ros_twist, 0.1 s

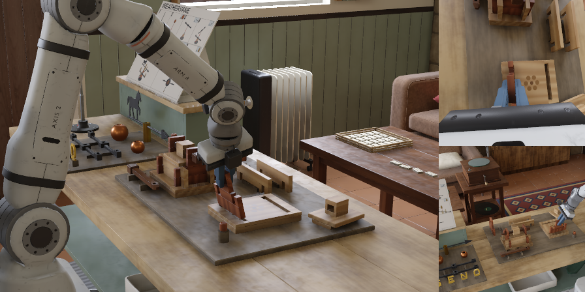R 517 124 115, 21 41 -89, 98 -1 22, 12. Camera -200 -1223 646, 44 85 -29, 89 -46 0

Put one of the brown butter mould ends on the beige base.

twist: {linear: {x: 0.023, y: -0.006, z: -0.005}, angular: {x: -0.02, y: 0.09, z: 0.00}}
gripper: {position: 0.000}
